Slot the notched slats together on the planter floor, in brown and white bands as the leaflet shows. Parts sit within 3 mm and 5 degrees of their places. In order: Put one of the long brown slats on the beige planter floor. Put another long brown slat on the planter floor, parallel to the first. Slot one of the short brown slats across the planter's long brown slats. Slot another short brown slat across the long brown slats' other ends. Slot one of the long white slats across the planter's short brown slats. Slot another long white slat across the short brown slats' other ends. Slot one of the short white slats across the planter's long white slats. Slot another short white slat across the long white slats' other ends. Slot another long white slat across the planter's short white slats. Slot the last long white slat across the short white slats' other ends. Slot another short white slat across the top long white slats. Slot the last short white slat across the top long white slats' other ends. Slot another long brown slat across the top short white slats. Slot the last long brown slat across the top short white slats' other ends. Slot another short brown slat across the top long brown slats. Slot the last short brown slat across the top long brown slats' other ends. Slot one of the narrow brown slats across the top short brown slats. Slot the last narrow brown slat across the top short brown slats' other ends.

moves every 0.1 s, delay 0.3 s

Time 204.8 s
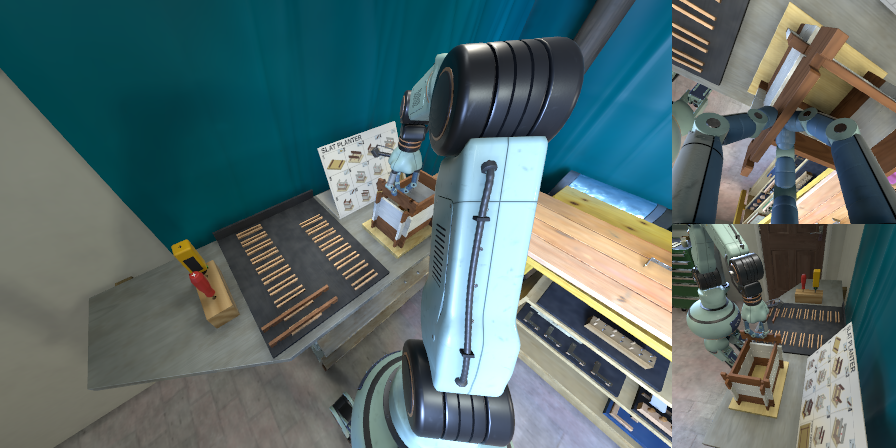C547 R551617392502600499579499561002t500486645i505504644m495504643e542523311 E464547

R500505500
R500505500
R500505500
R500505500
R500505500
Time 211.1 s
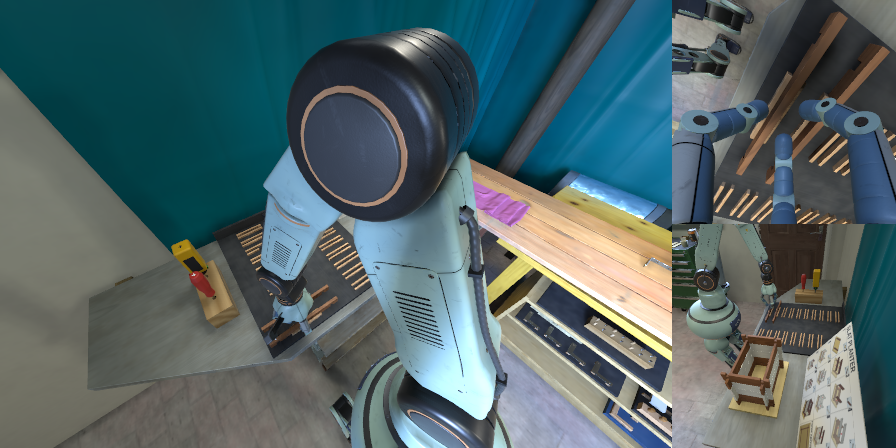C547 R475660305500600500439500579033t500475646i521512647m479512647e509519288 E464547

Rt500504498i494496497m506497497
Rt500501500i499499500m501500500
Rt500504500i496498500m504498500
Rt500504501i498499501m502499501
Rt500504500i496498500m504498500
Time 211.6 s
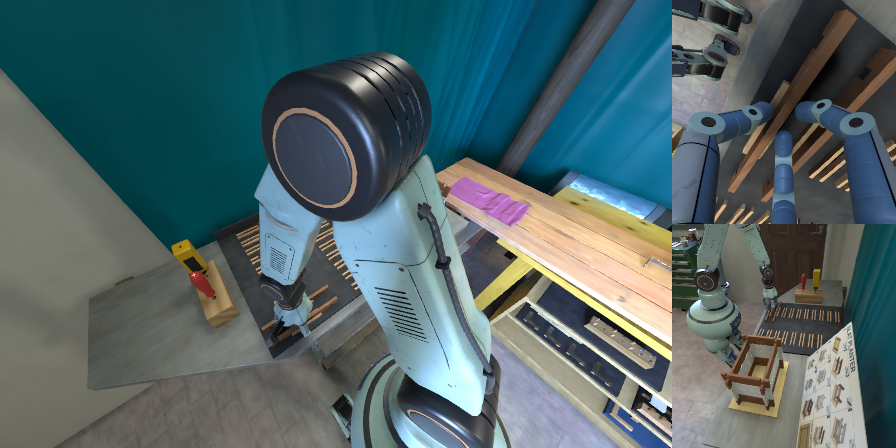C547 R475666305500600500439500579021t500481646i516509646m484509646e505522290 E464547

Rt500505500i496498500m504498500
Rt500501500i496498500m504497500
Rt500509495i490494494m510494494
Rt500519489i479487485m521487485
Rt500519489
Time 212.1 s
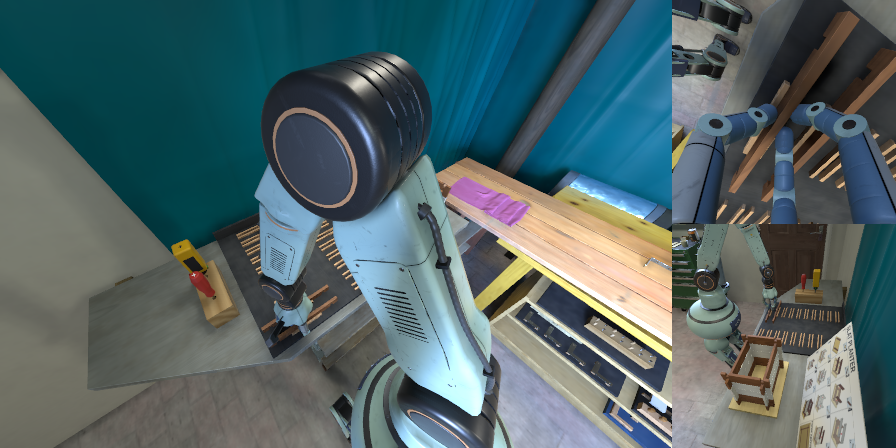C547 R475666305500600500439500579013t500485647i512508647m488508647e505522290 E464547

R500500500t500522487i481486484m519486484
Rt500524485i479485482m521485482
Rt500525484i477484480m523484480
Rt500525485
hold
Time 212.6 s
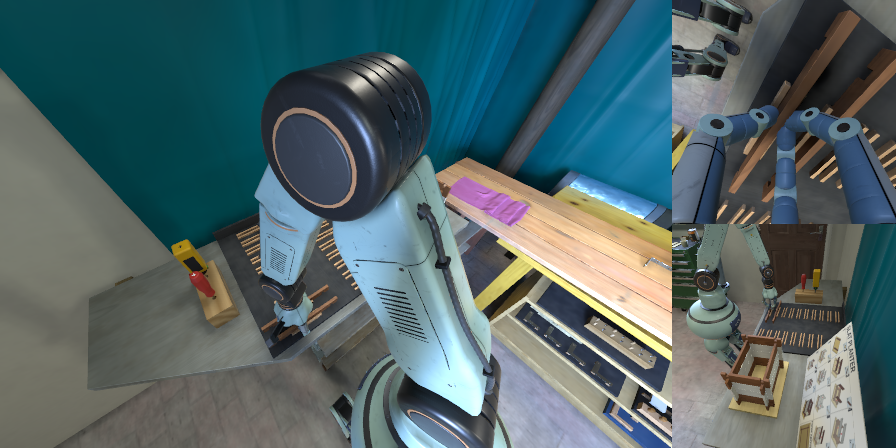C547 R475666305500600500439500579004t500487646i506506643m495506643e505522290 E464547

R500498500
R500492500
R501483501t500524485
R502471503
R506461507
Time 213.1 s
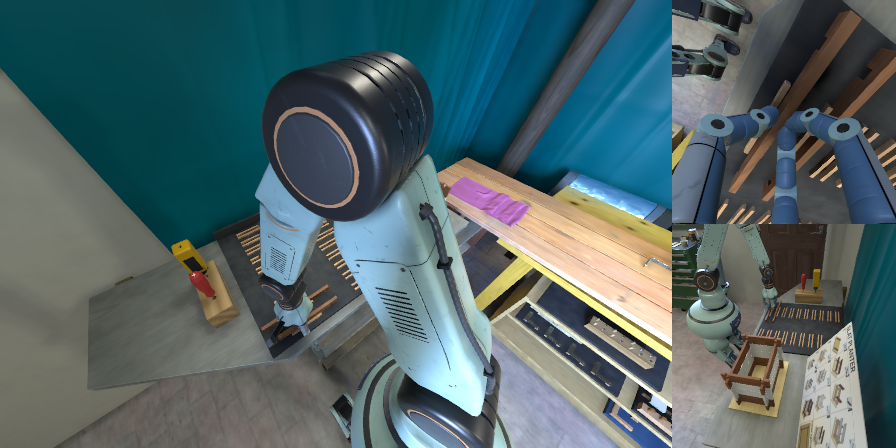C547 R475664305500600500439500579003t500487646i505506643m495506643e506521289 E464547

R511456513
R515455520m522484481
R518458525i478484481
R521461529
R523464532
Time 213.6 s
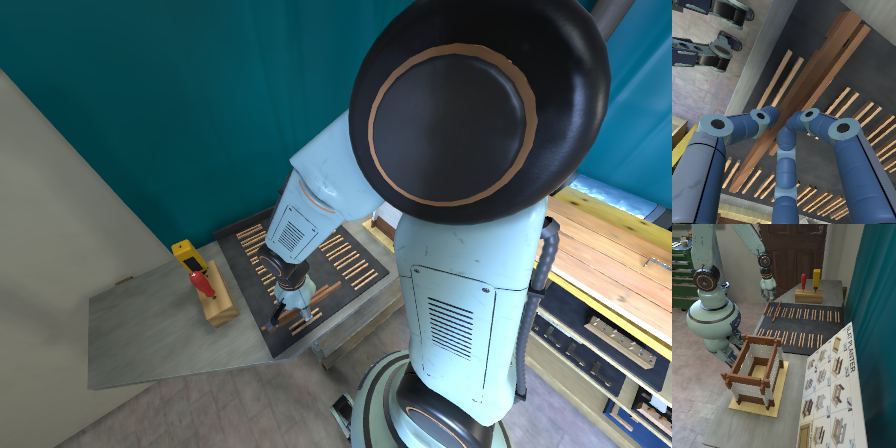C547 R479643311499600500439499579003t500487646i505506643m495506643e525512280 E464547

R525466534
R526469536500500499500
R526473536
R527475538
R529475539
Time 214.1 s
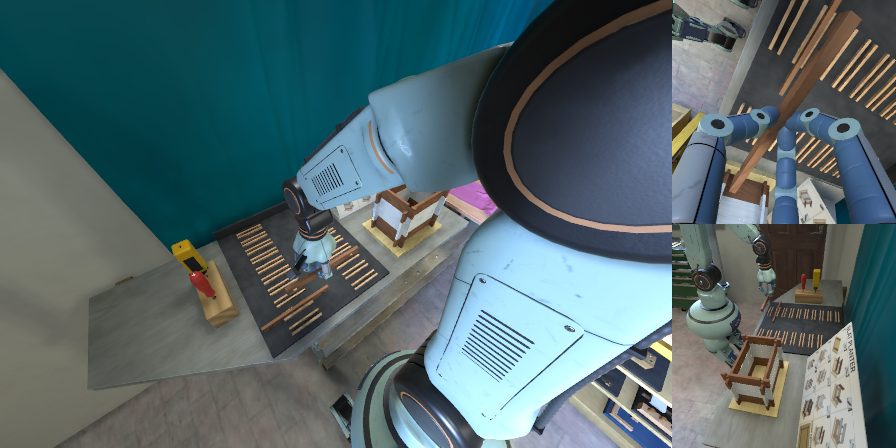C547 R492623329499600500439500579003t500487646i505506643m495506643e536510272 E464547

R529477540
R529480540
R530481541
R530482542
R531483542
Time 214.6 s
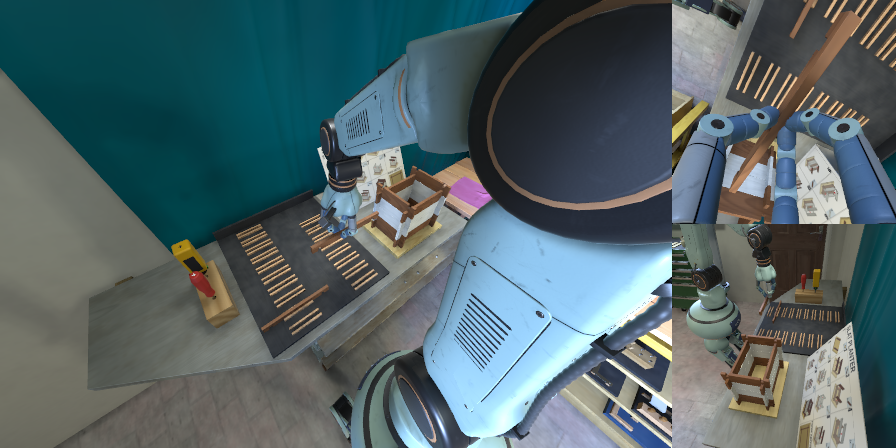C547 R507610350499600499439500579003t500487646i505506643m495506643e535510276 E464547

R530485541
R530486542
R531488542
R532489542
R532491543
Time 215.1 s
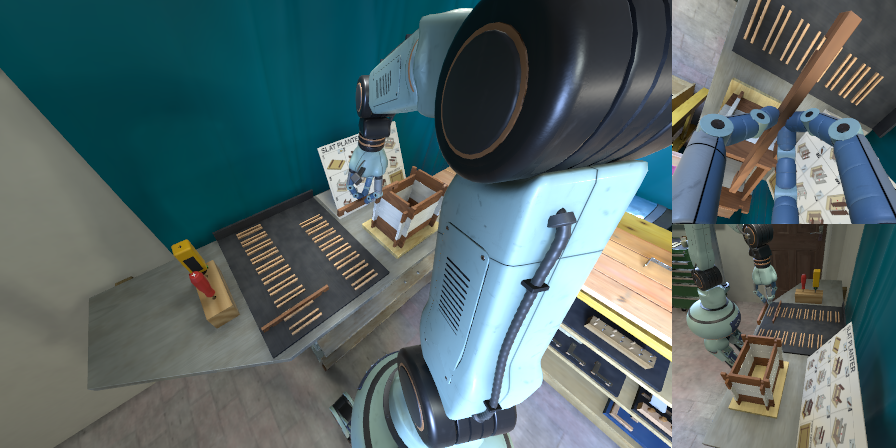C547 R524601373499600499439500579003t500487646i505506643m495506643e535513290 E464547

R531493542
R532495543
R531498543
R530504541
R528511538
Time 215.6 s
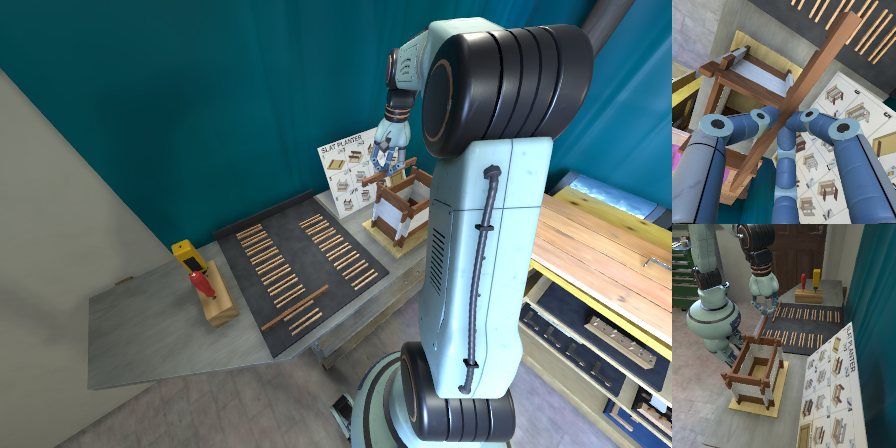C547 R541596397500600499439501580003t500487646i505506643m495506643e539523310 E464547

R522515530
R512516517
R505513506
R501506501
hold
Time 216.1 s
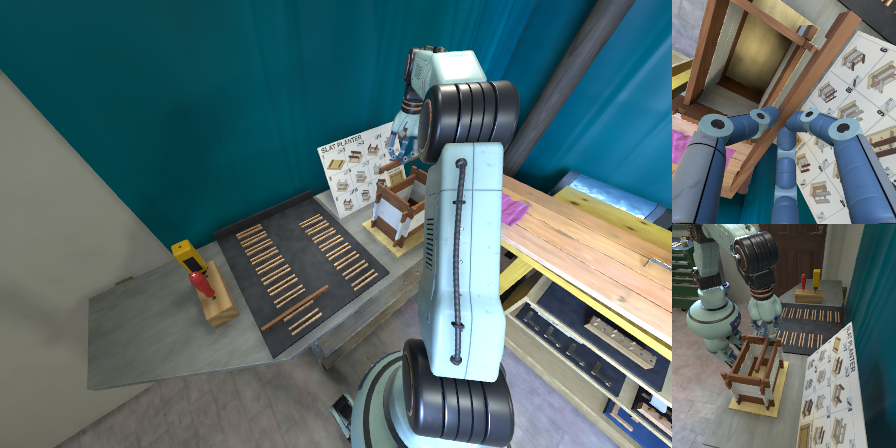C547 R554602414500600499439501580003t500487646i505506643m495506643e545536328 E464547

hold
R499504500
R499510499500500499500
R500517499499500498500
R500522499499500498500
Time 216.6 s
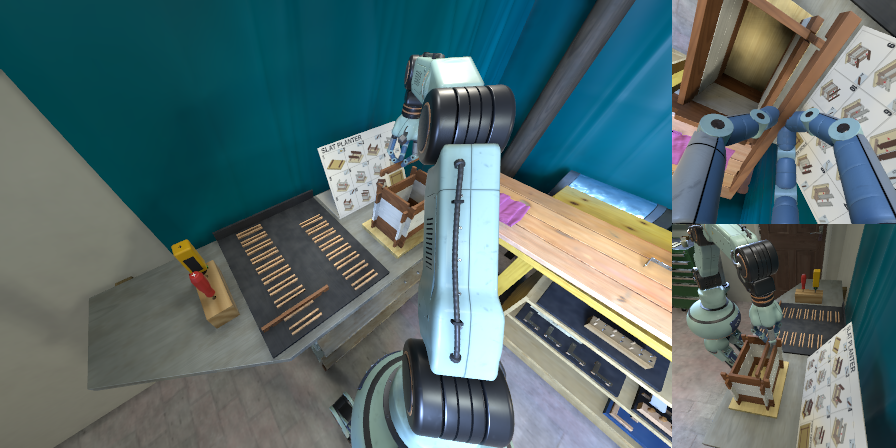C547 R554604415500600500439500580003t500487646i505506643m495506643e546536328 E464547

R499520500
R499513500500500499500
R500506499
hold
hold
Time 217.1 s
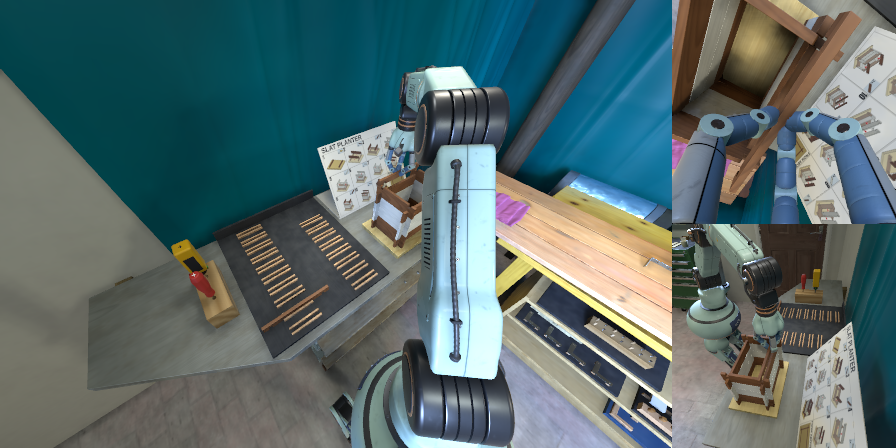C547 R554614414503600499439503580003t500487646i505506643m495506643e545538329 E464547

hold
R500501501
R500502501
R500504500
R500505500
R500505500
R500505500
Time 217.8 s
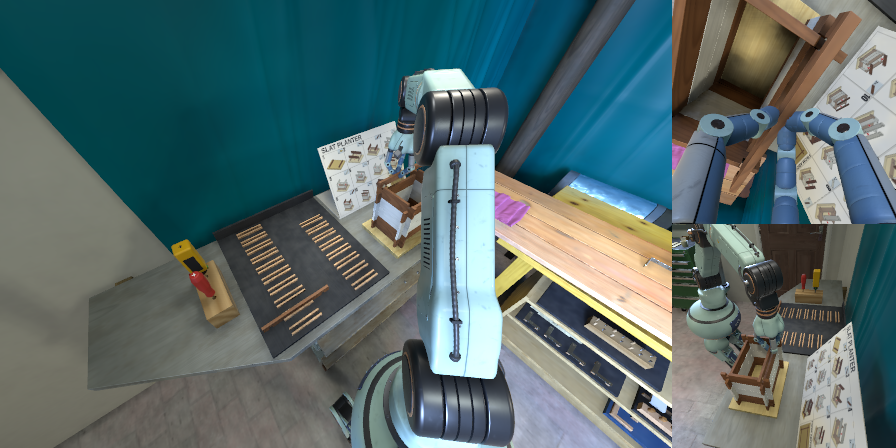C547 R554615415503600499439503580003t500487646i505506643m495506643e545538329 E464547

R500505500
R500505500
R500505500
R500504500
R500504500
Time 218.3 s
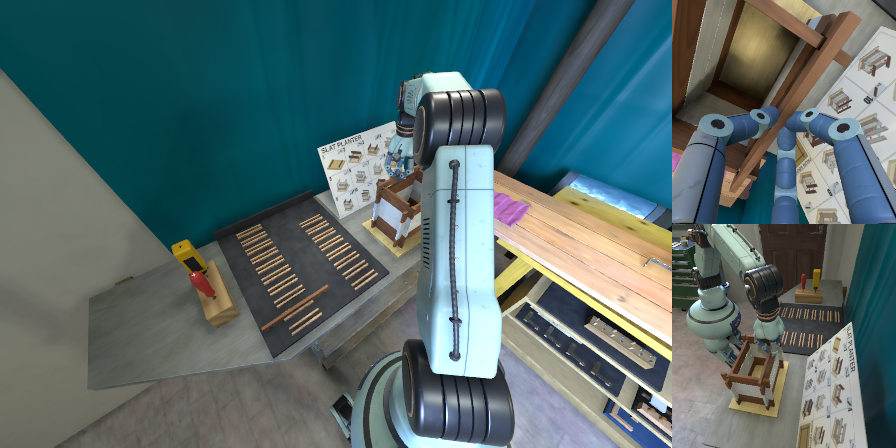C547 R554618414503600499439503580003t500487646i505506643m495506643e545538330 E464547

R500505500
R500505500
R500505500
hold
hold
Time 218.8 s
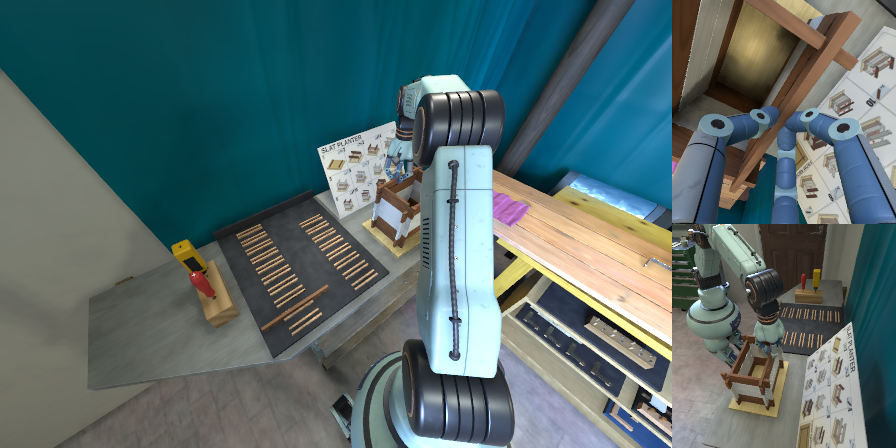C547 R554620414503600499439503580003t500487646i505506643m495506643e545539330 E464547

R500500500
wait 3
Rt500515492i486490489m514490489
R500501500t500503499i497498499m503498499
Rt500498500i502501500m498501500
R500502500t500496500i504502500m496502500
Ri504502500m496501500
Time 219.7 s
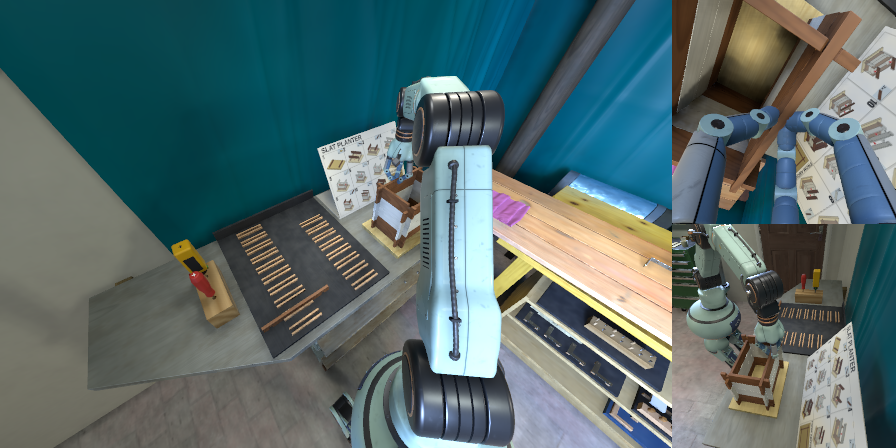C547 R554621414503600499439503580004t500487646i505506643m495506643e545539330 E464547

Rt500498500i503501500
hold
Rt500499500i504501501m496501501
Rt500499500
Ri504501502m496501502
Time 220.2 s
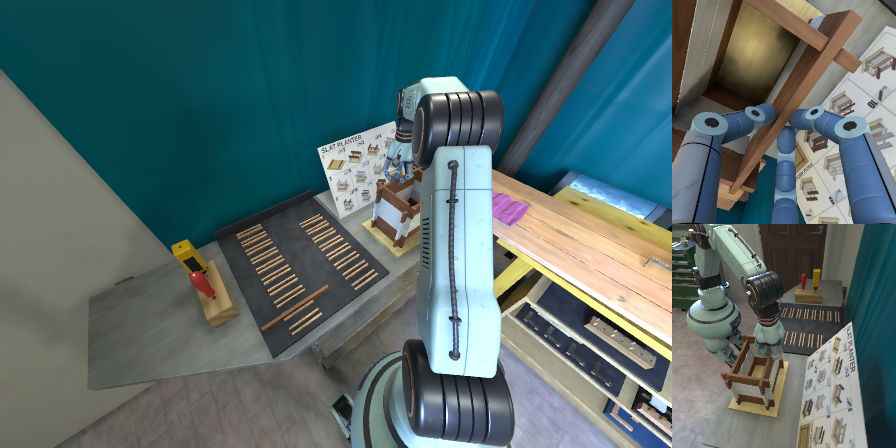C547 R554621414503600499439503580013t500482646i510509644m490508644e545539330 E464547

Ri504501502m496501502
Rt500499500
hold
R500497500t500495500i505502500m495503500
R500490500
R499480499i504502500m496502500
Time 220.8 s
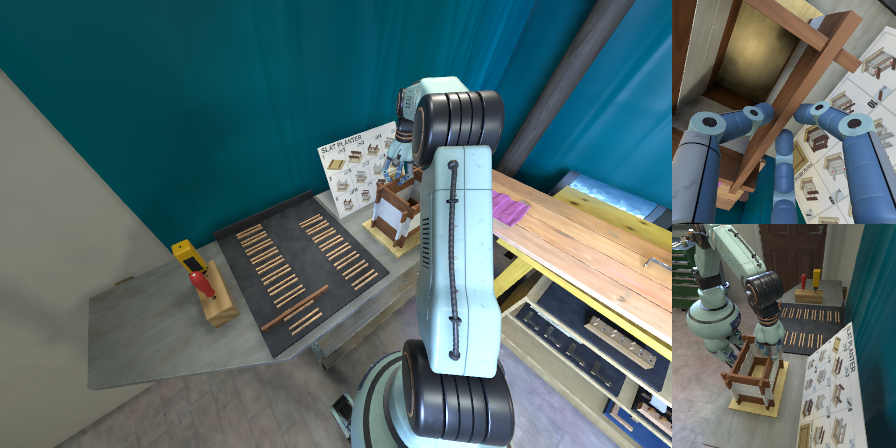C547 R554621414503600499439503580021t500481646i516510646m484510646e545539330 E464547

R497468497
R492462490
R481470477
R471482467
R466496462
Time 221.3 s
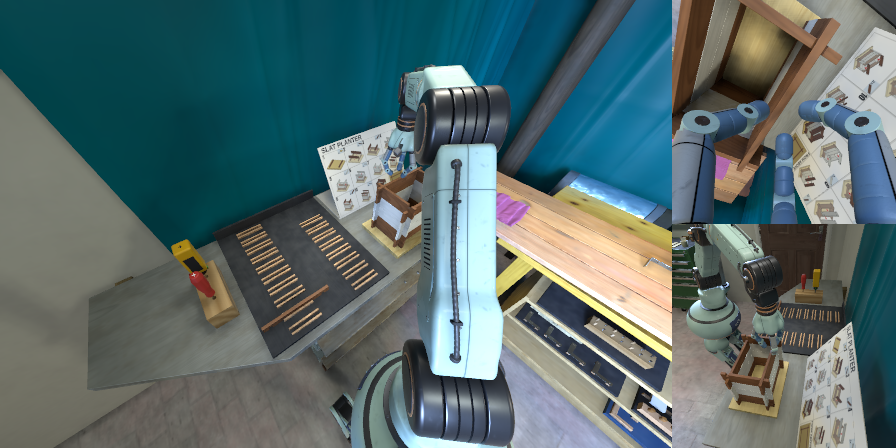C547 R552608412503600499439503580031t500476646i520512646m480512646e544535326 E464547

R464505460
R465511460499500501500
R465515461
R465517461
R466518461
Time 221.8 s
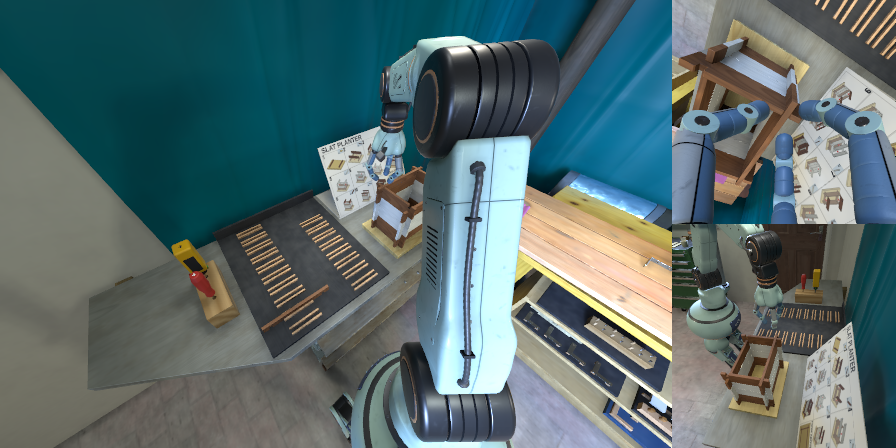C547 R534606392503600499439502580032t500476646i521512646m479512646e536521307 E464547

R466520461500500501500
R467522462
R467523463
R466524463
R467524463
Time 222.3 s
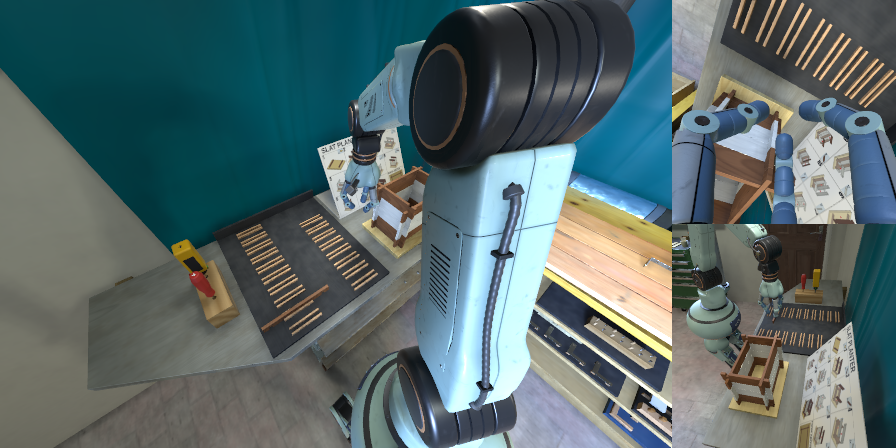C547 R516617370503600500439502579032t500476646i521512646m479512646e532515294 E464547

R467525463
R468524464
R468525464500500502500
R468526464
R468527464
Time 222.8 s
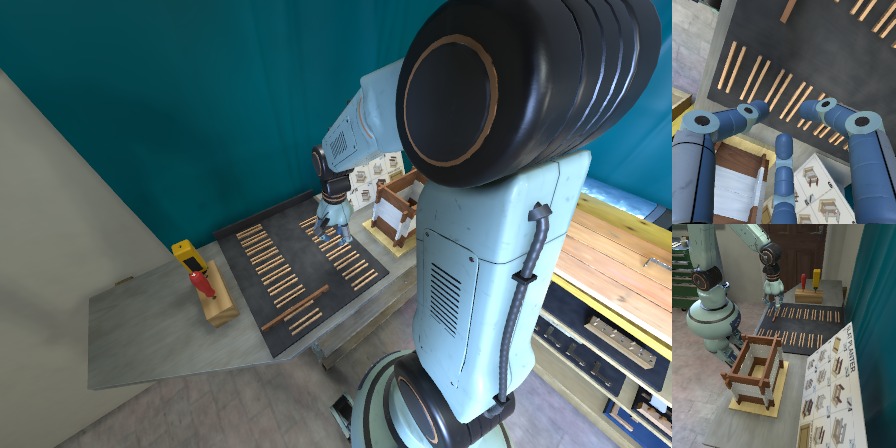C547 R498631349503600500439502579032t500476646i521512646m479512646e528514288 E464547

R468528464
R469527465
R468528465
R470528467
R474525472
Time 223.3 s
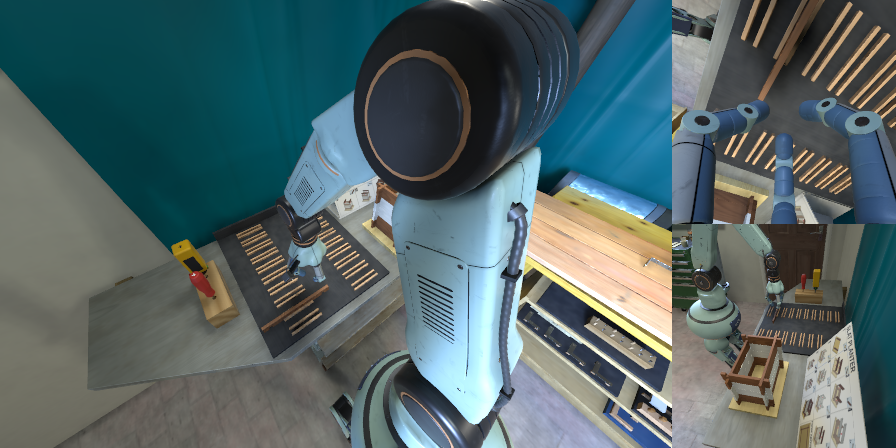C547 R480646328502600500439501579032t500476646i521512646m479512646e520516288 E464547

R481521479
R490515489
R496509496
hold
R500501501500500501500
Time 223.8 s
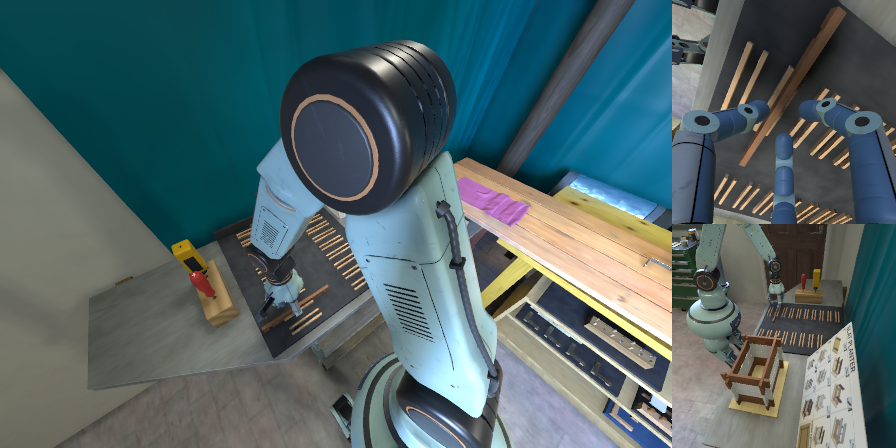C547 R469658315502600500439501579032t500476646i521512646m479512646e508521291 E464547

R500500501
hold
R500502500
R500508500
R499514501i499499500m501499500
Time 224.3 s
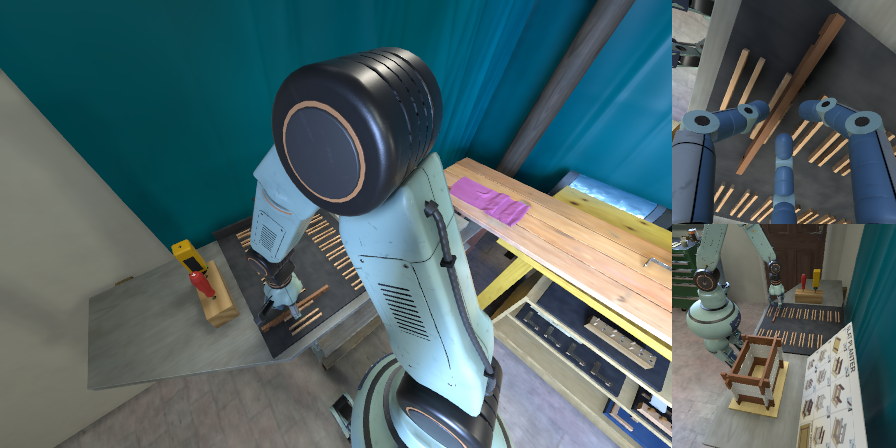C547 R468659314501600500439501579032t500476646i521512646m479512646e507522291 E464547

R499516501t500509496i488493494m513492494
R500512500t500502500i498498500m502499500
R501506499t500510496i487492494m513492493
R500502500t500497503i504502503m496502503
R500500500t500502500i496498499m505497499
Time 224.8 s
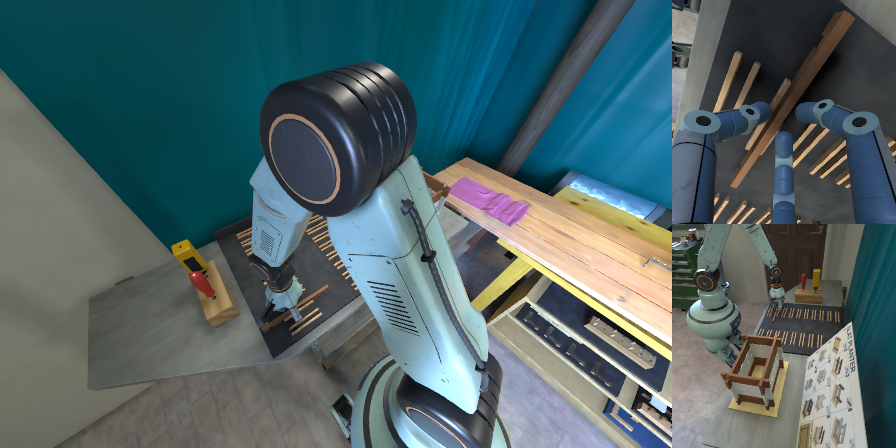C547 R468665314501600500439501579018t500481644i514508644m486508644e503525294 E464547

Rt500512494i485492491m515491491
R500500500t500526485i470483477m530483476
Rt500525484i473484477m527484476
hold
Rt500524485i477484479m524484478
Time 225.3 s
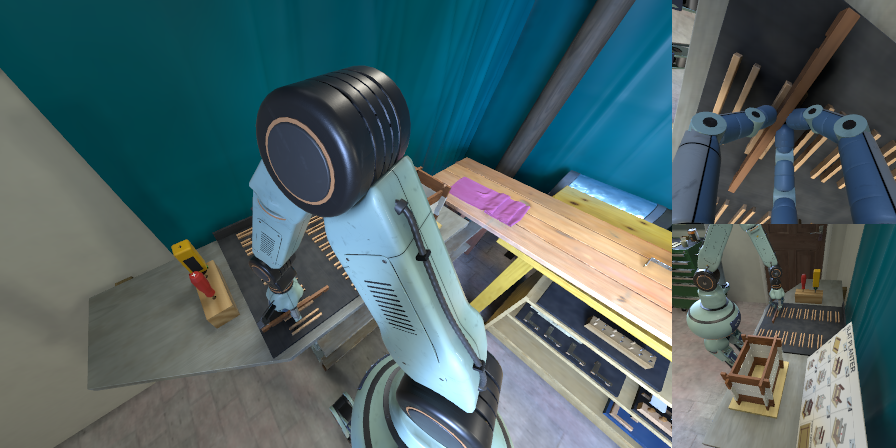C547 R468666314500600500439501579004t500485644i505505641m495505641e502525294 E464547

hold
hold
R500494500
R500486500
R500476500
R503468500
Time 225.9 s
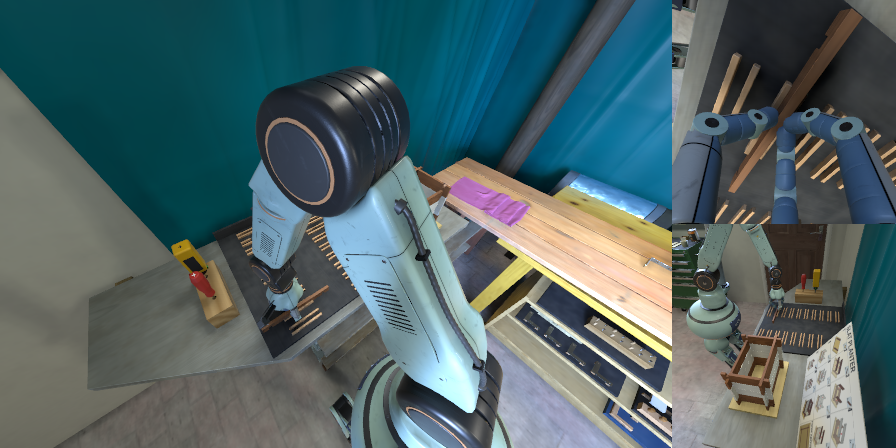C547 R468666314501600500439501579003t500486643i505505641m495505641e503525294 E464547

R513465501
R526465503
R537467507
R543470510
R545472512
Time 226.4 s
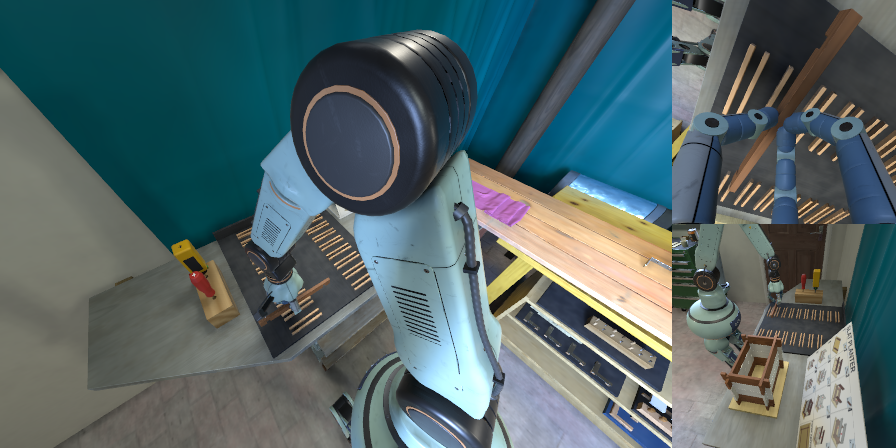C547 R472650315500600500439500579003t500486643i505505641m495505641e518516285 E464547

R546474514
R546475517
R547475519499500498500
R545476521
R545477524
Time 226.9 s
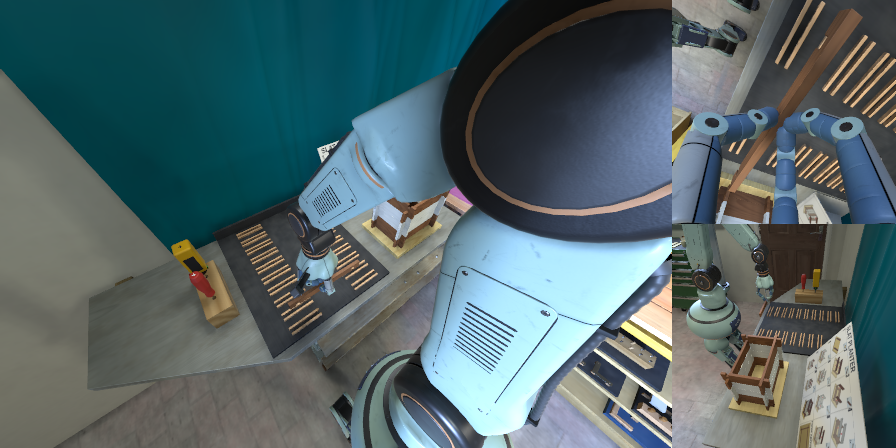C547 R496634322499600500439500579003t500486643i505506641m495505641e536509272 E464547

R545478525
R545478527
R543479529
R542480530
R542481532
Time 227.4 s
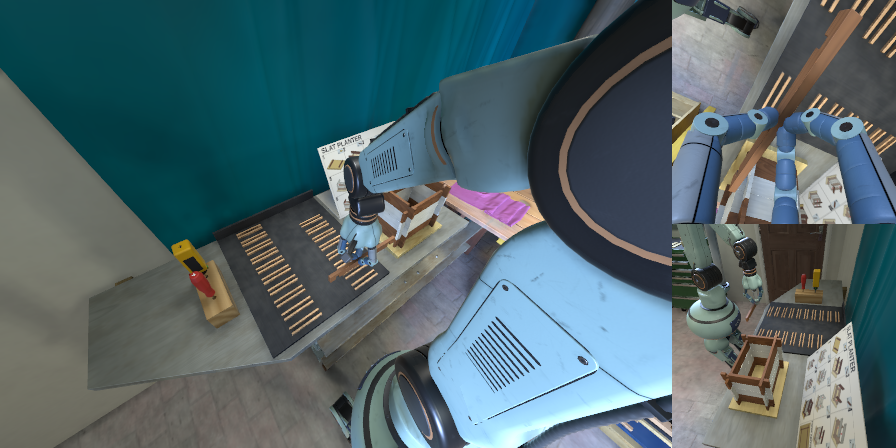C547 R521620335500600499439501579003t500486643i505506641m495505641e539509266 E464547

R541481534500500498500
R540482537
R539483539501500498500
R537485539
R537486541
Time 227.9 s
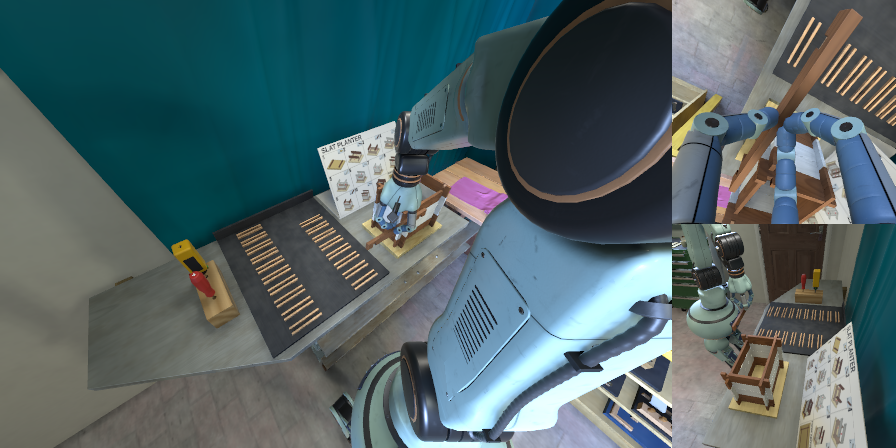C547 R543609352501600498439502579003t500486643i505506641m495506641e538510276 E464547

R536488543500500499500
R533491544
R529496544
R525501541
R516507528501500498500
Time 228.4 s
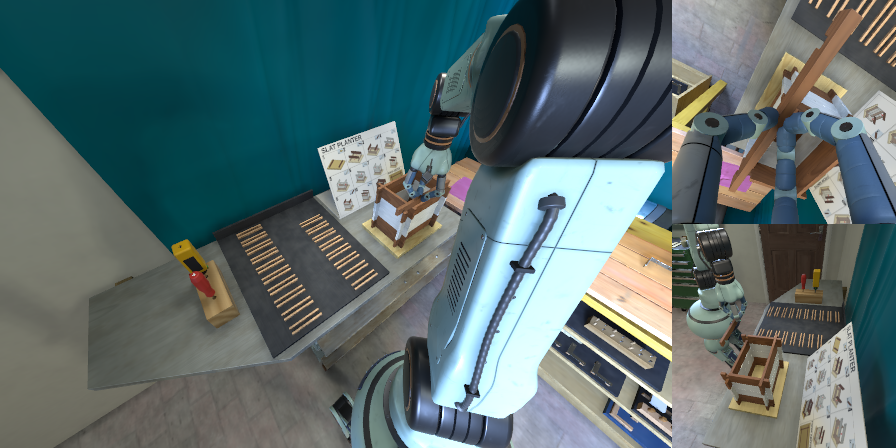C547 R563601375501600498439502579003t500486643i505506641m495506641e544515296 E464547

R508510515
R503507506
hold
hold
hold
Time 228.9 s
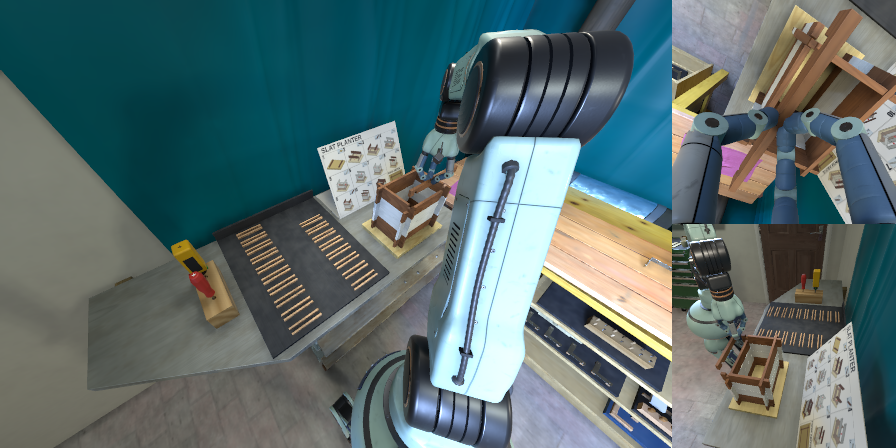C547 R572604390503600498439503579003t500486643i505506641m495506641e548522309 E464547

R500504500
R500510500501500501500
R500517500
R501521499502500501500
R500518500
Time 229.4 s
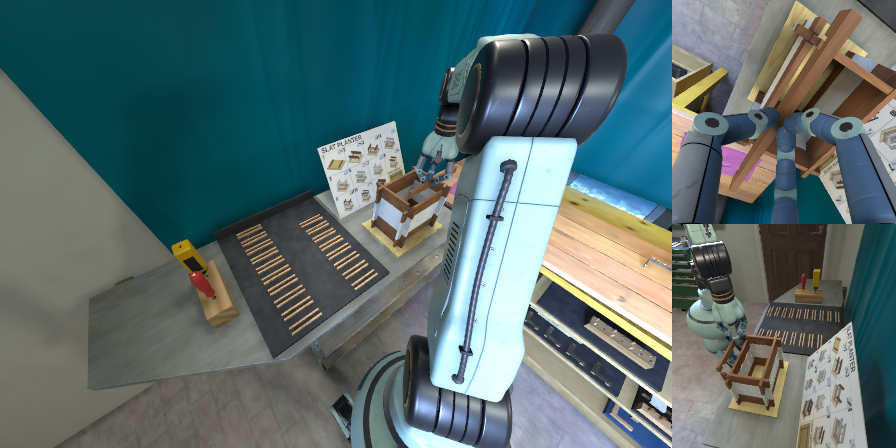C547 R572606391503600499439502579003t500486643i505506641m495506641e549522309 E464547

R500512500
R500506500
hold
hold
R500500500
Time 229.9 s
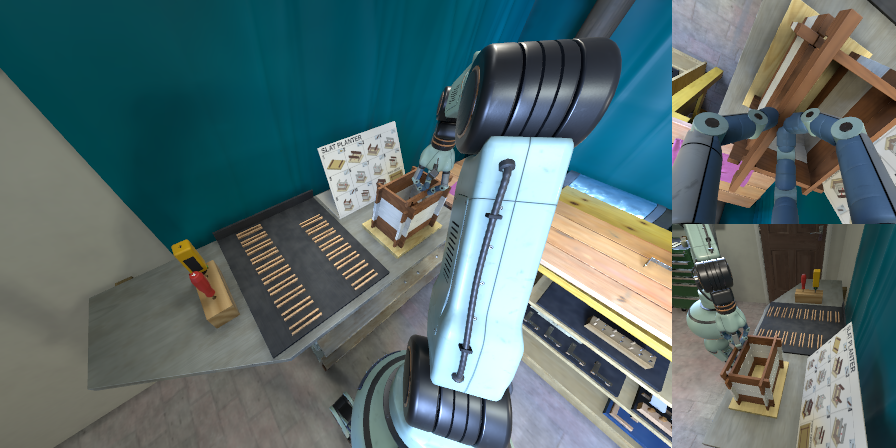C547 R572614391502600501439500579003t500486643i505506641m495506641e549523310 E464547

R500501500
R500503500
R500504500
R500505500
R500505500
R500505500
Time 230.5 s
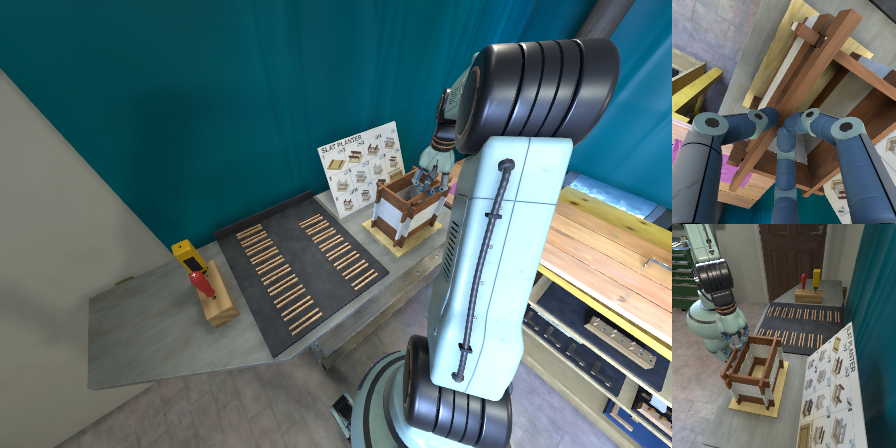C547 R572615391502600501439500579003t500486643i505506641m495506641e549523311 E464547

R500505500
R500505500
R500505500
R500505500
R500505500
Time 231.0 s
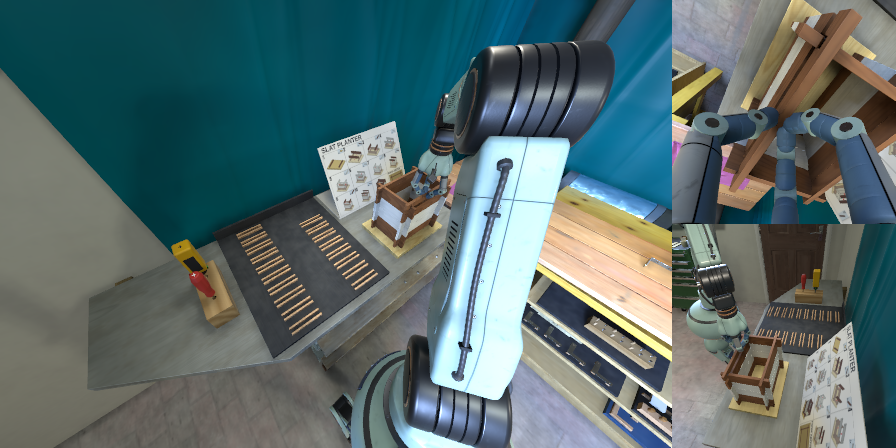C547 R572618391502600501439500579003t500486643i505506641m495506641e549523311 E464547

R500505500
R500505500
R500504500
hold
hold
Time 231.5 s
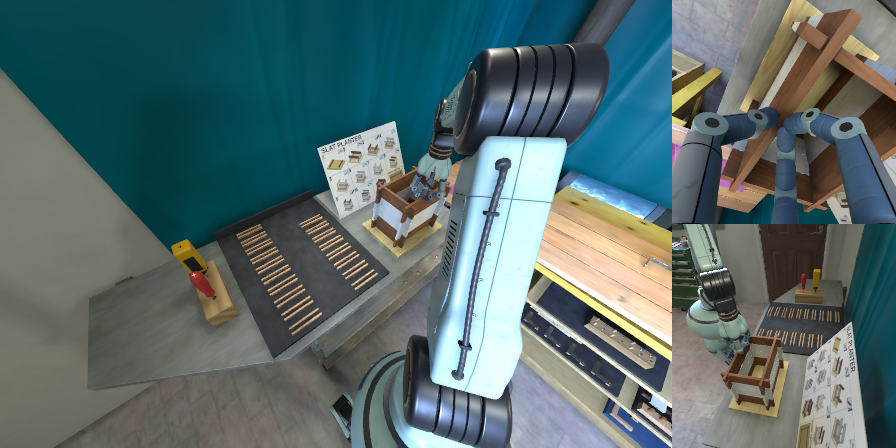C547 R572621391502600501439500579003t500486643i505506641m495506641e549524312 E464547

R500500500
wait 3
Rt500515492i485490489m516489488
R500501500t500503499i497498499m503498499
Rt500499500i501500500m499500500
hold
Rt500501499
hold
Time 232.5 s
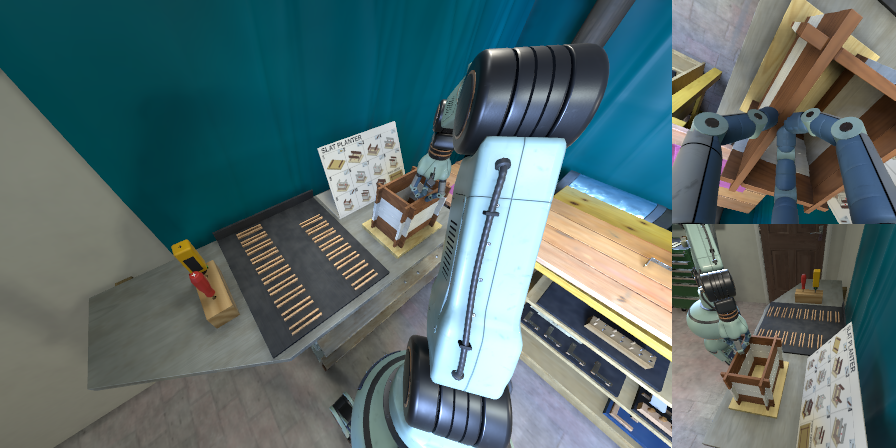C547 R572620391502600501439500579005t500485644i506506642m494506642e549524312 E464547

hold
R500495500t500490501i511505502m489506502
R500487500t500484502i515507504m485507503
R500475499t500485502i516507504m483508504
R499467498t500494502i511505503m489504503
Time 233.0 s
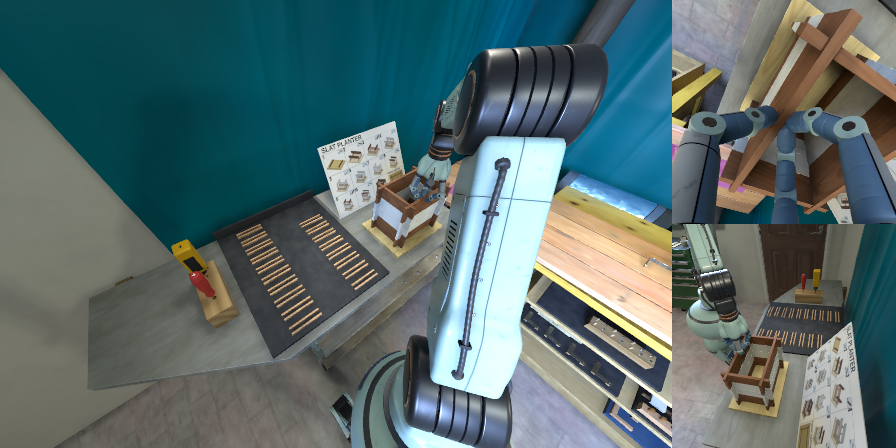C547 R572620391502600501439500579011t500482644i509507642m491508642e549524312 E464547

R498466491
R496471482
R493479469
R490486458
R488493452
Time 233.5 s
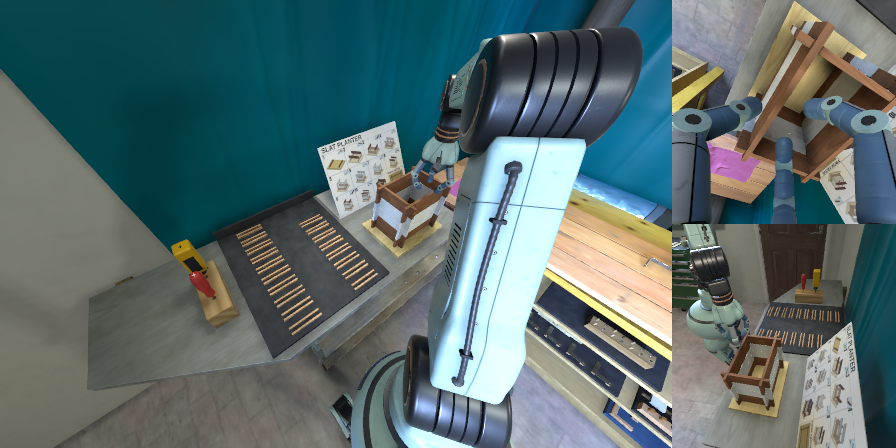C547 R571604387502600501439500579043t500469647i525515646m475515647e547519304 E464547

R488499453
R490504457
R491506462
R493506473
R496506484
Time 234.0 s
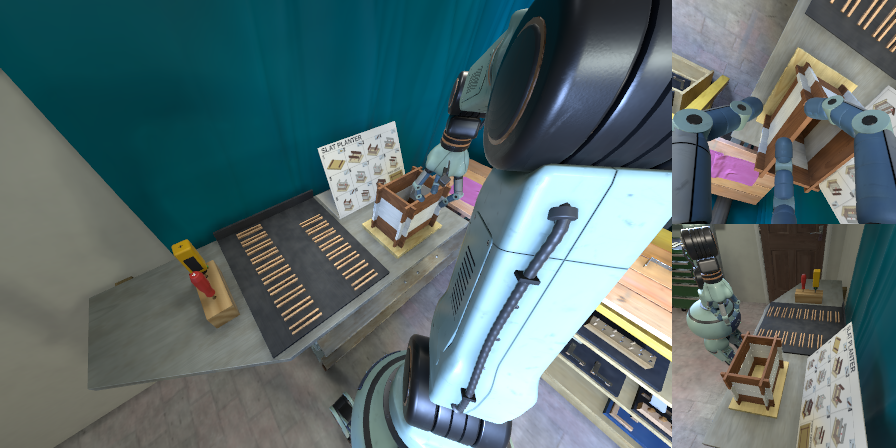C547 R566601362502600502439500579043t500470647i525515646m475515647e541511282 E464547

R499504493
hold
hold
hold
hold
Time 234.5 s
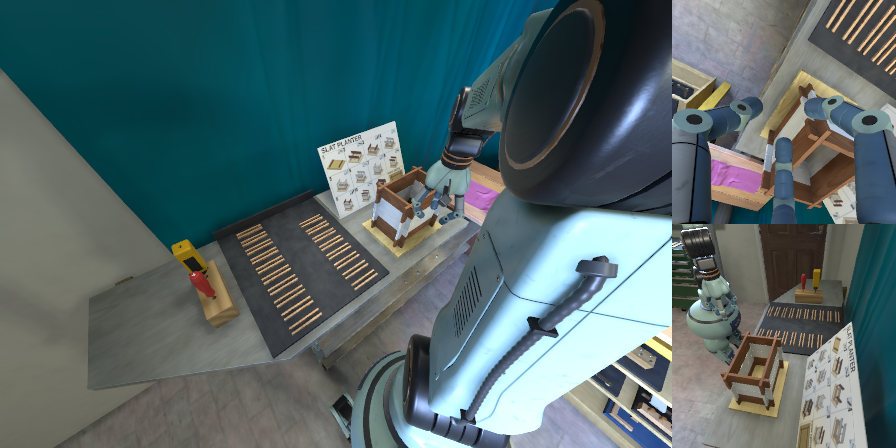C547 R564603354502600501439500579043t500470647i525515646m475515647e539510275 E464547

hold
hold
hold
hold
hold
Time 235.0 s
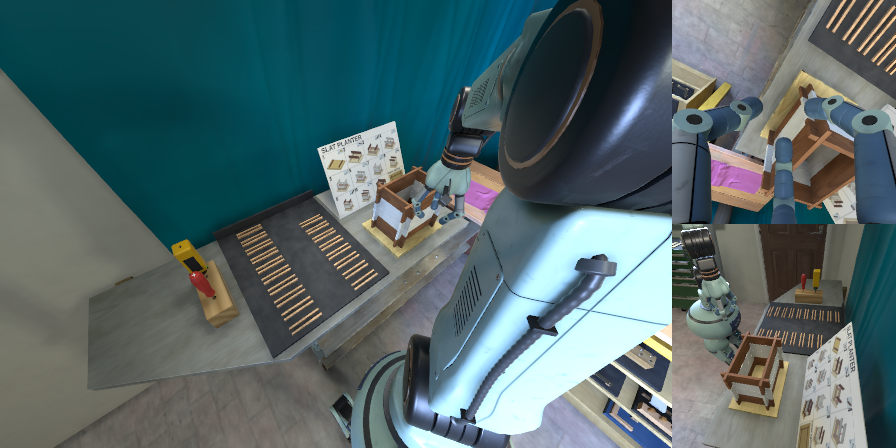C547 R564603354502600501439500579043t500470647i525515646m475515647e539510275 E464547

hold
hold
hold
hold
hold
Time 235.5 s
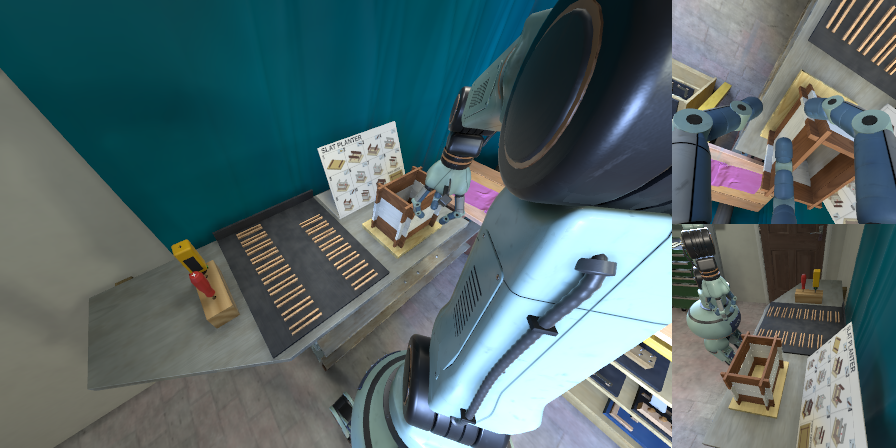C547 R564603354502600501439500579043t500470647i525515646m475515647e539510275 E464547

done
